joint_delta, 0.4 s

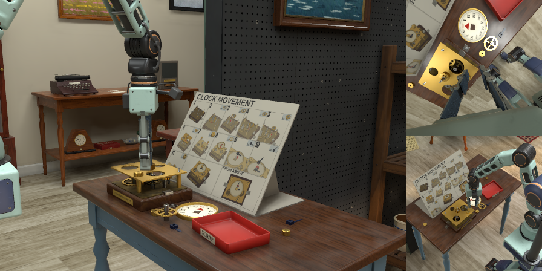R joints 5 24 22 119 -14 39 60, 433 100 131, 1 0 -100, -55 -84 0, 33. Torso joints 331. Base. Camera -32 -847 395, 55 81 -19, 83 -56 1

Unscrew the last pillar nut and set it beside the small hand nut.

R391489400490570504948500 B500500500
